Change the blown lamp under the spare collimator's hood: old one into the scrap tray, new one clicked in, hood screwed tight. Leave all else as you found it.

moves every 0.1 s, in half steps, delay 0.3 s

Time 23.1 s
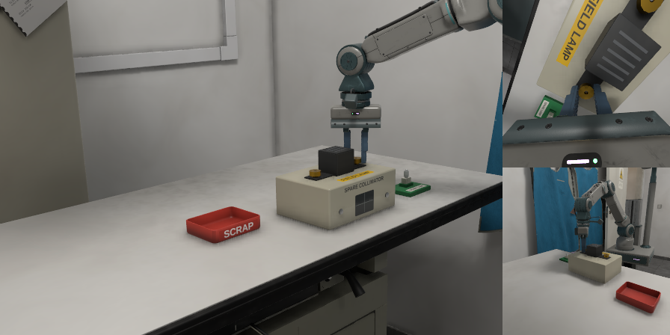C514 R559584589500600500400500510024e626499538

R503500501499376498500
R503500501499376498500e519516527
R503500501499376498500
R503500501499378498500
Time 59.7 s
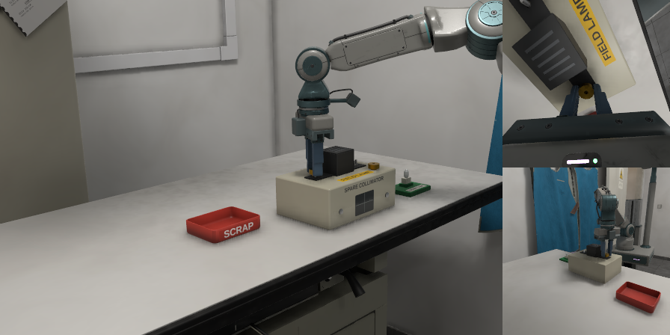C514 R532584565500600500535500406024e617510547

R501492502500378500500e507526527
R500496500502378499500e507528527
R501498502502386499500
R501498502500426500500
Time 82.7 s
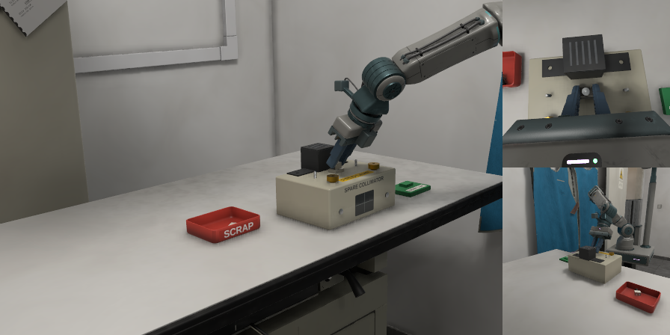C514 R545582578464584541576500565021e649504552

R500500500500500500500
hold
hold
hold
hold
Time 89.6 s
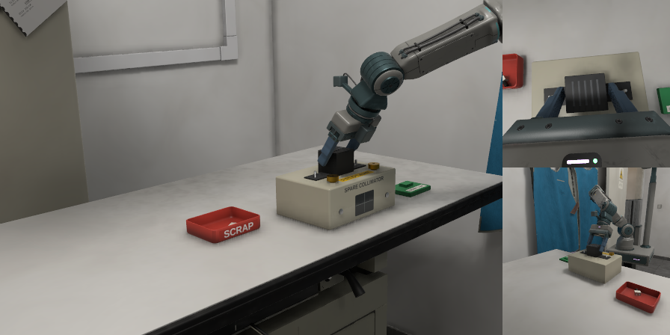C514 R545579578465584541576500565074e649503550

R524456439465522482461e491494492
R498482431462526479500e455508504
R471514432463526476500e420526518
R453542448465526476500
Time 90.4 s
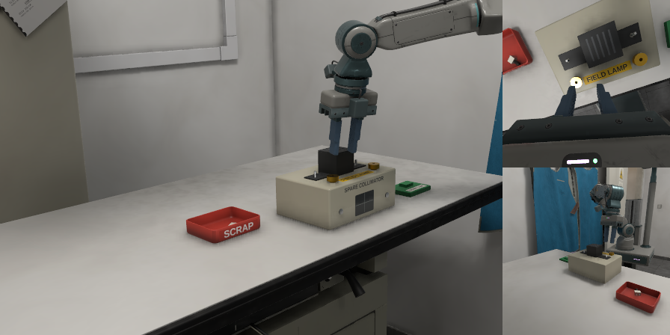C514 R545573558493599509592503540035e640504550

R496504501497502499500
hold
hold
R500514500500494500500
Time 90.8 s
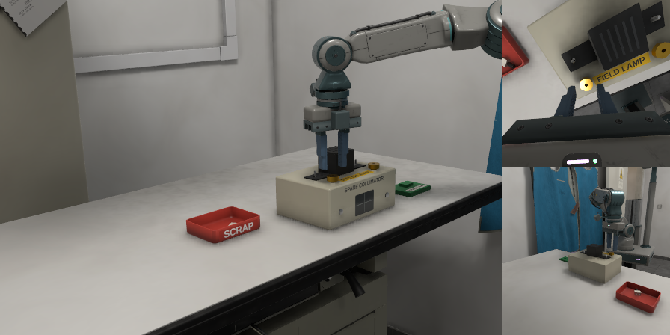C514 R541579556501600500594499534035e628511553

R500528500500490500500
R500534500
R502528499
R501518497
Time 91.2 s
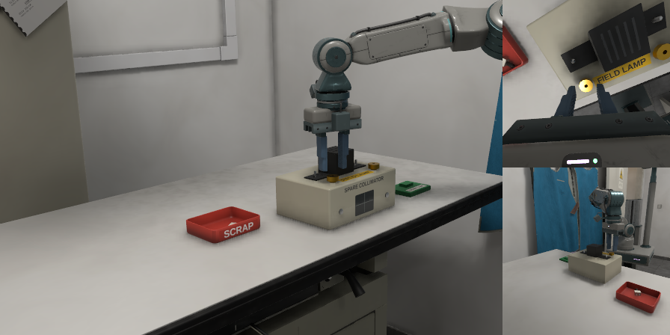C514 R541581556500600500593500536035e628512554

hold
R500500500500498500500
hold
hold
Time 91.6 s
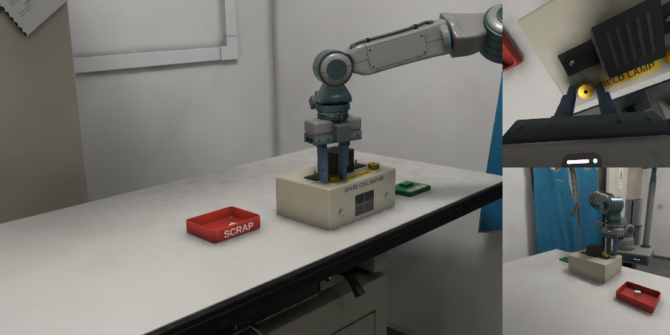C514 R541586556500600500593500538035e628513555

R500500500500500500480
hold
hold
hold
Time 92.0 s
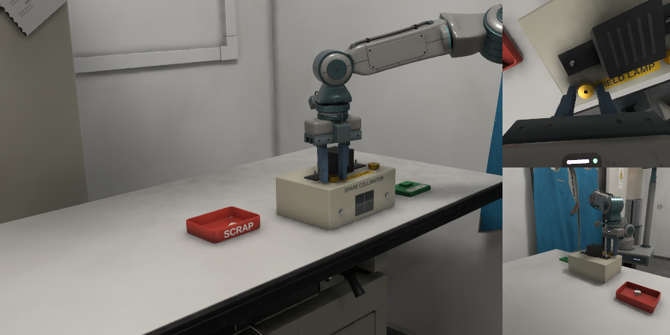C514 R541586556500600500592500538035e628514555

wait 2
R500486500
R497472503
R488468514
R475476527
R466488536e469526508
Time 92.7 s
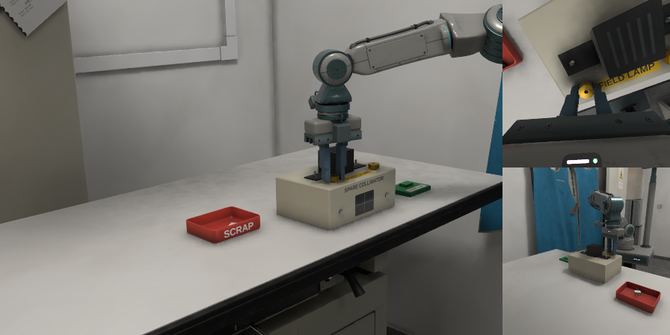C514 R541585556500600500592500538024e628513555

R464496539
R474504530
R484508516
R494506506
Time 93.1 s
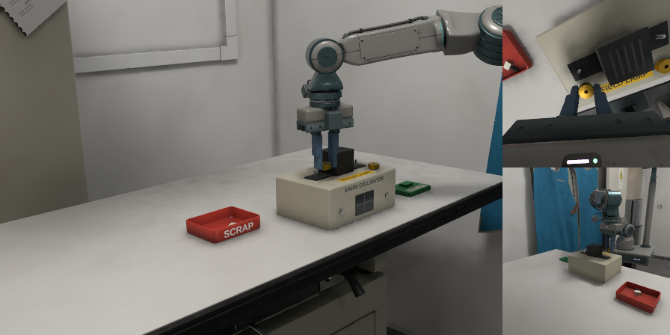C514 R537580561500600500592500538024e624515555

hold
hold
hold
R500506500
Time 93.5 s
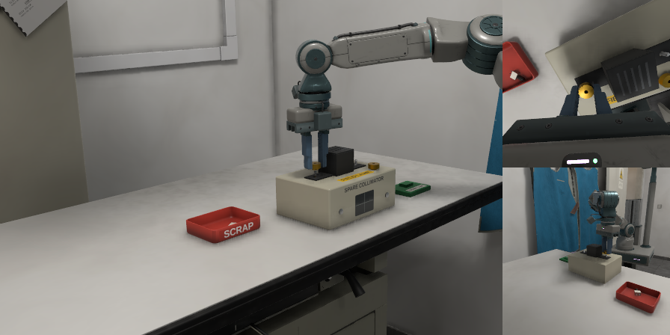C514 R533581565500600500592500538024e620519556

R500512500
R500516500
R500514500
R502508499
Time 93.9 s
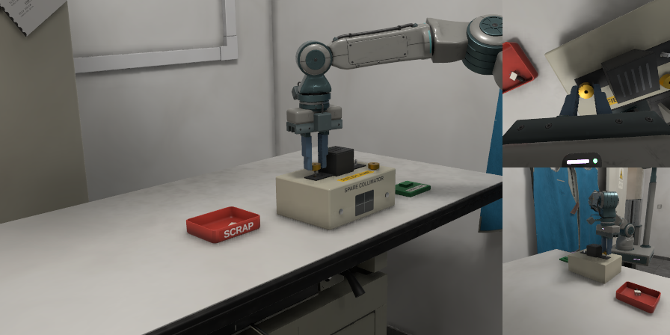C514 R533582565500600500592500538024e620519556

hold
R500502500
hold
R500502500500508500500
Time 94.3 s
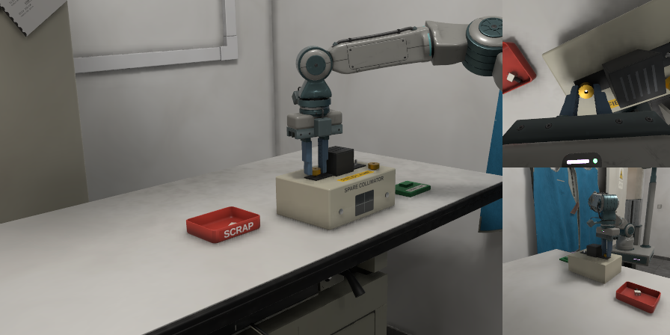C514 R533584565500600500592500538024e620519557

R500502500500546500500
R500502500501588502500
R500502500501610502500e498478480
R500502500501614502500
R502502499500616500500
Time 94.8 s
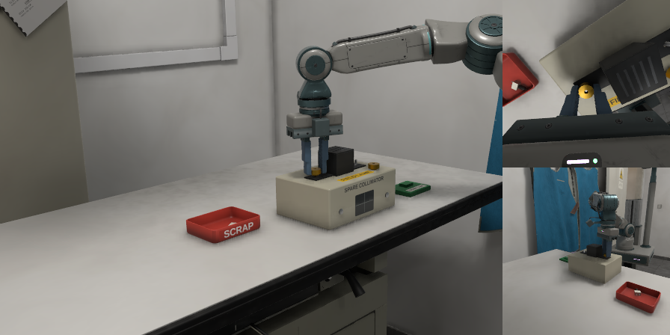C514 R533584565500600500598500518024e620518556

R502502499500616500500
R502502499501614502500e494480477
R502502499501614502500
R502502499500614500500
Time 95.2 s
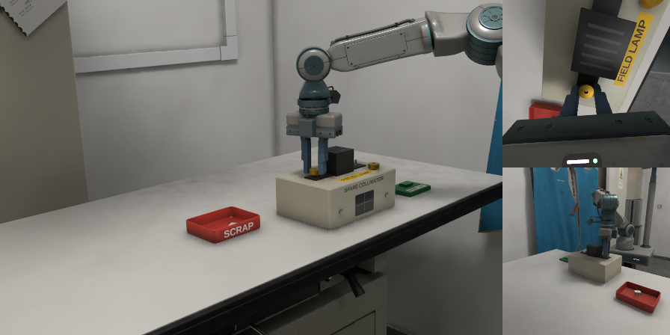C514 R533584565500600500579500439024e619513551

R504502499500614500500
R504502499500614500500
R504502499500614500500e491484478
R504502499500614500500
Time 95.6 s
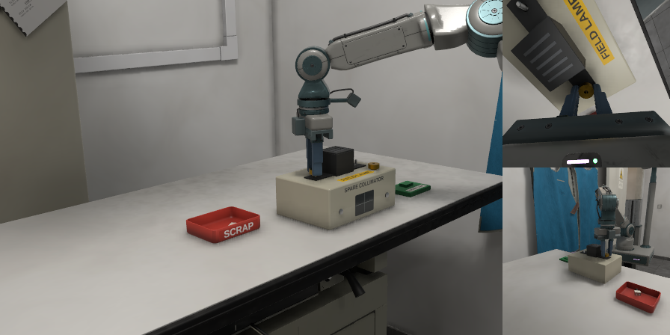C514 R532584565500600500509500400024e617509545

R504502499500614500500
R503502497500614500500
R503502497500614500500
R503502497500614500500e489492478
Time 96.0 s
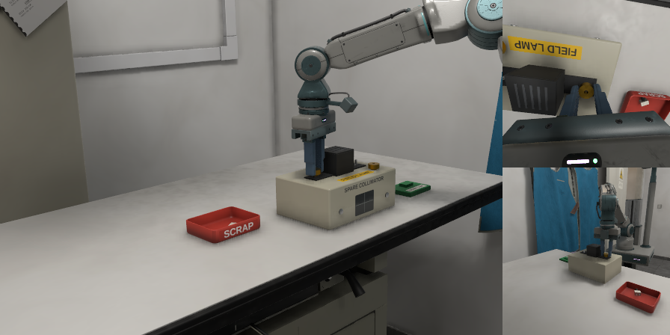C514 R532584565500600500433500426024e615506540

R503502497500614500500
R501502497500614500500
R501502497500614500500
R501502497500614500500
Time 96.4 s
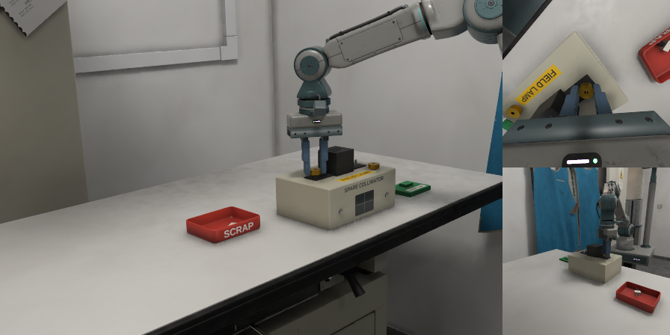C514 R532584565500600500400500499024e612503534

R501502497500614500500e489494480
R501502497501614502500
R501502497501600502500
R499502498500520500500
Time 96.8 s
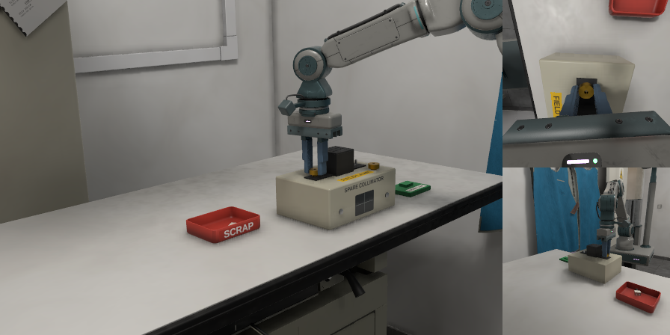C514 R533584565500600500432500573024e609502529

R500502500499432498511
R500502500500384500500e513508525
R500502500500374500500
R502500499500376500500
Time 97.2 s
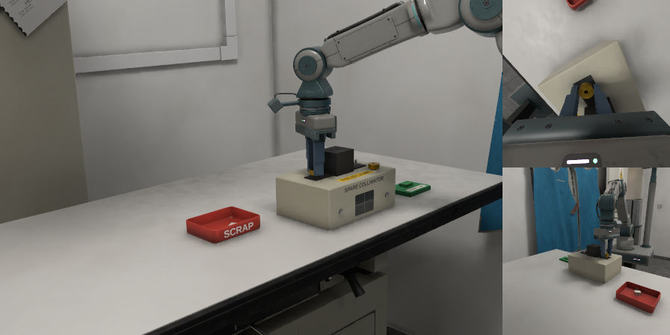C514 R533584565500600500464500593025e608501526

R500500500500376500500e514508529
R500500500499376498500
R501500502499378498500
R500500500500378500500
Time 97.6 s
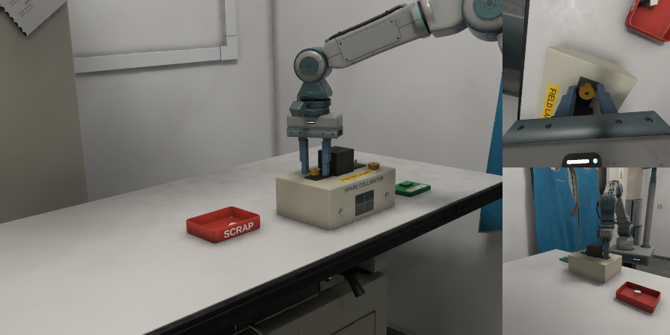C514 R533584565500600500405500530035e610502531

R500500500500376500500e514512531
R500500500499376498500
R500500500499378498500
R499500498499378498500e512518532
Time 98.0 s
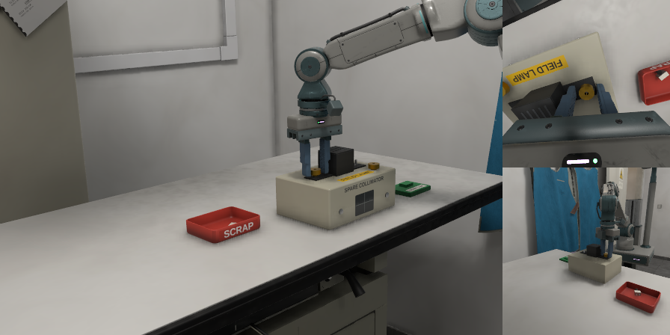C514 R533584565500600500417500445035e613504536

R500498500500376500500
R499500503498376501500
R500500500499378498500
R500500500499378498500e509526529
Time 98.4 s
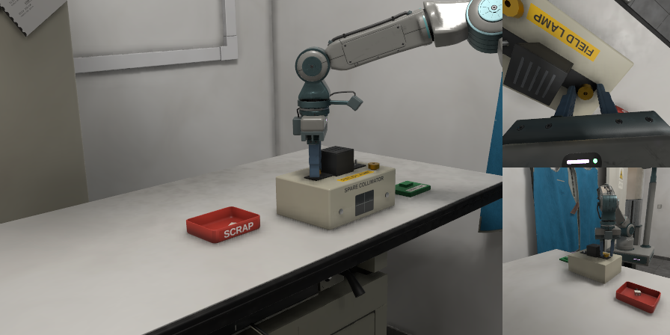C514 R533584565500600500491500400035e616507543

R500500500500378500500
R500500500500376500500
R499500498499376498500e507528529
R500500500499378498500
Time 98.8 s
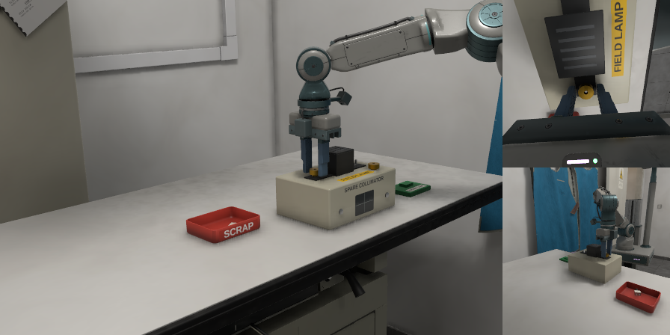C514 R533584565500600500572500430035e618512549

R501500502500394500480
R500500500500476500500
R502500499500566500500e498488488
R502500499500614500500
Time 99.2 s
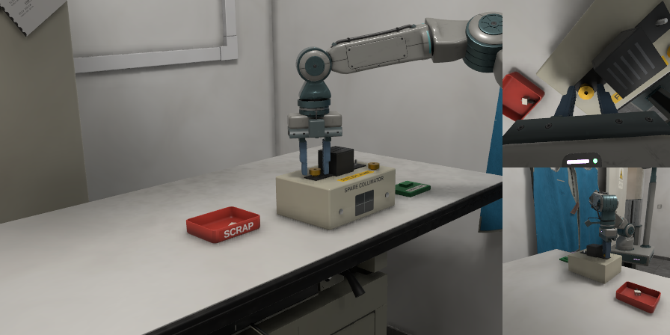C514 R533584566500600500599500511034e620517555

R502500499500622500500
R501500497501624502500e493472473
R500500500501624502500
R500500500500624500500
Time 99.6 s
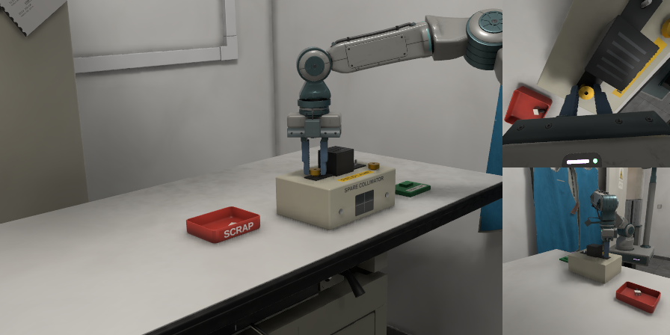C514 R533584565500600500595500467025e619516553

R500500500500624500500
R500500500502624499500e491480471
R500500500502624499500
R500500500503622501500
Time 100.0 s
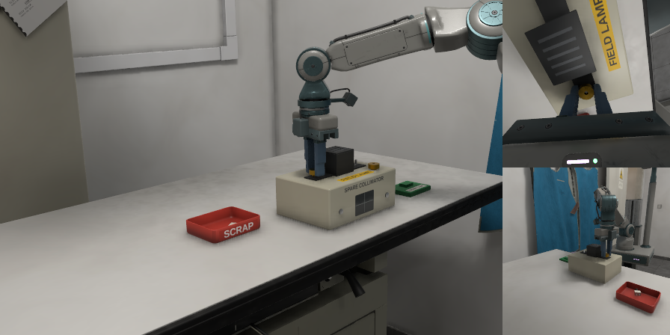C514 R533584565500600500533500406025e618511547

R500500500503622501500
R500502500502624499500e489486474
R501502502500624500500
R501502502500622500500
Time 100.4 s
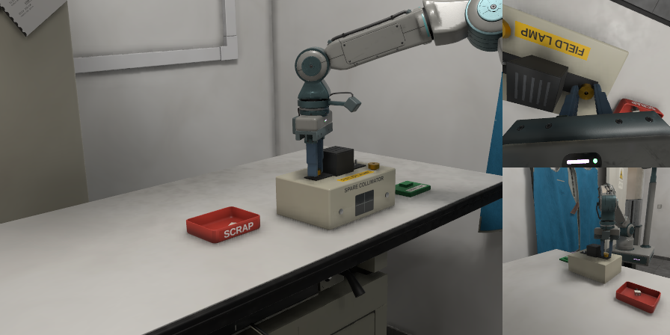C514 R533584565500600500448500415025e615506541

R501502502502622499500
R501502502502624499500
R501502502502624499500e490494476
R503502501502624499500
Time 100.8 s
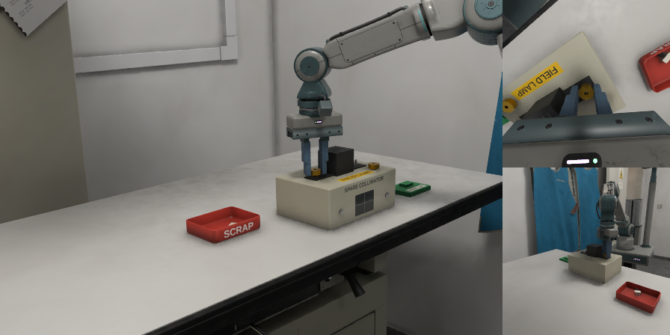C514 R532584565500600499401500487025e612504535

R503502501502624499500
R503502501502624499500
R503502501502614499500
R503500501502574499500
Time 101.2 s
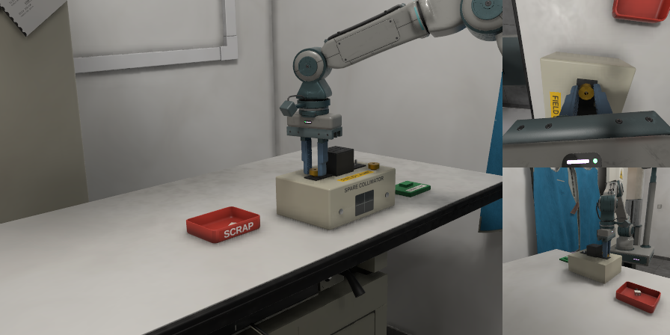C514 R532584565500600499428500570025e610502530

hold
hold
hold
R503500501500450500510e509502516
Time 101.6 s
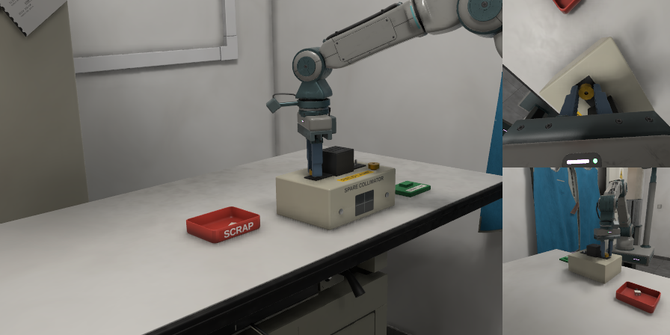C514 R532584565500600499486501599025e607501525

R503500501500400500500
R503500501502376499500
R499500498502376499500
R499500498499376498500e514508529
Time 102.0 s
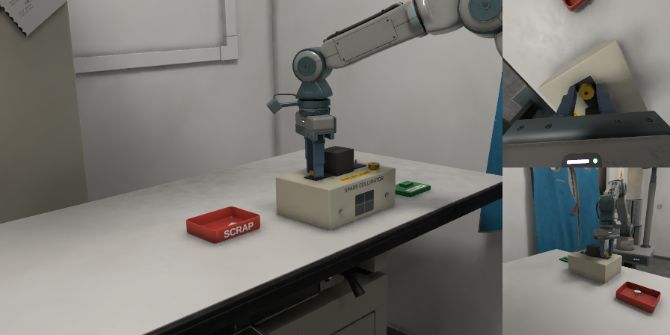C514 R532584565500600499464501593035e607501526

R500500500497376499500
R497500499498376501500
R497500499500378500500
R500500500500378500500e514514529
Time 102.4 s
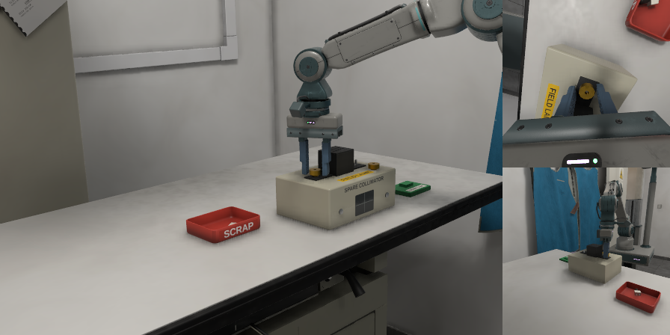C514 R533584565500600500405500530035e610502531

R501500502499378498500
R503500501499376498500
R499498498500376500500
R500500500500376500500e512518532
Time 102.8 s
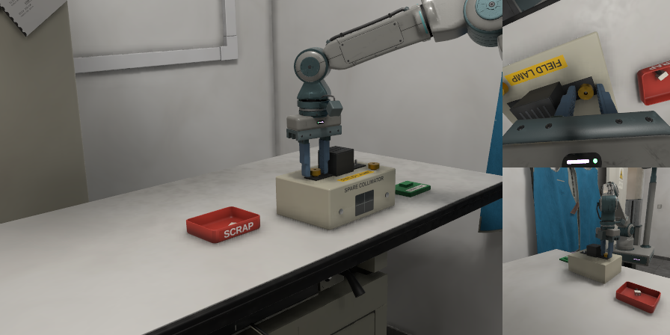C514 R532585565500600500417500445035e613504537

R501500502499378498500
R500500500499378498500
R499500498500376500500e510520530
R500500500500376500500
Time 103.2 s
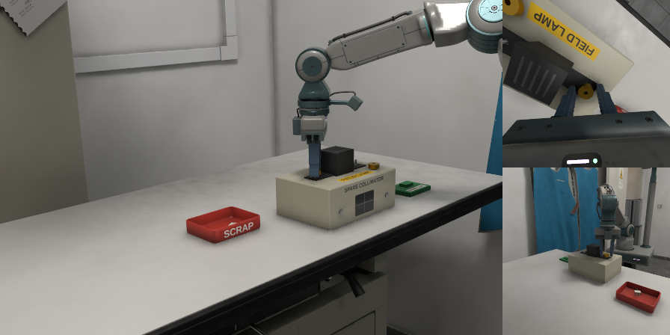C514 R533584565500600500491500400035e616507542

R501500502499378498500
R500500500499378498500e507528529
R499500498500376500500
R500500500500376500500
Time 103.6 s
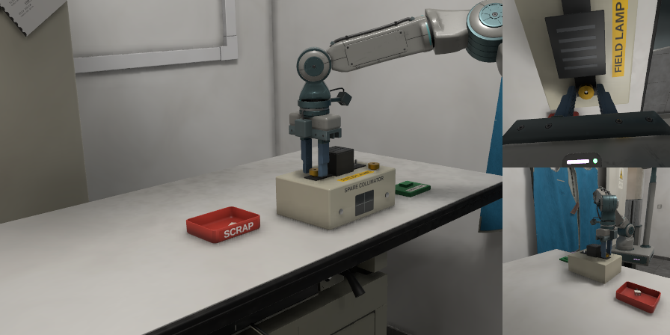C514 R533584565500600500572500431035e618512549

R500498500500394500480
R500500500500476500500e501510508
R500500500500566500500
R500500500500614500500
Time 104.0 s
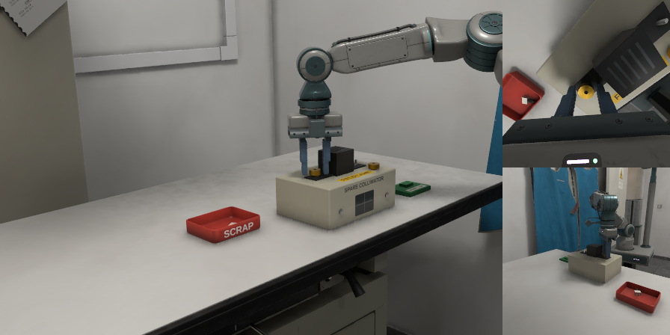C514 R533584565500600500599500512035e620517554

R500500500500624500500
R500502500501624502500e494474475
R500502500501624502500
R500502500500624500500
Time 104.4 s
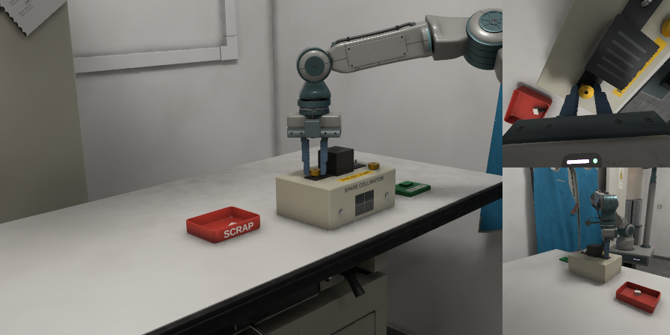C514 R533584565500600500595500468025e619516553

R500502500500624500500e491480471
R500502500500622500500
R500502500502622499500
R500502500502624499500e489482472
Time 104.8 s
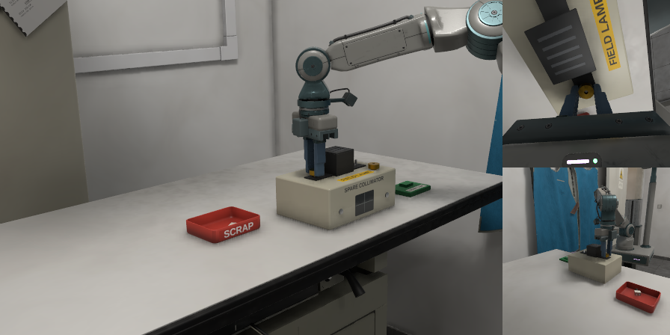C514 R533584565500600500533500406025e617511547

R500502500503624501500
R500502500503622501500
R500502500502622499500
R500502500500624500500e487490475
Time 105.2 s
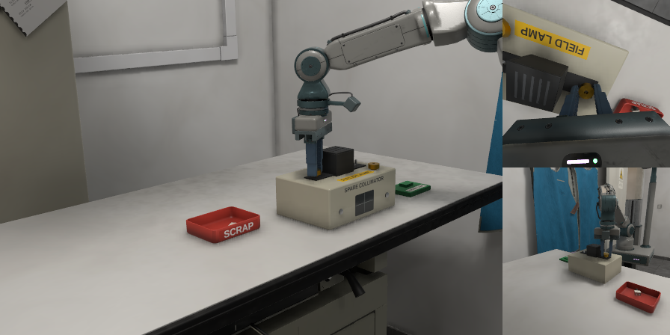C514 R532584565500600500447500415025e615507541

R500502500500624500500
R500502500500624500500
R500502500500622500500
R500502500502622499500e488494477
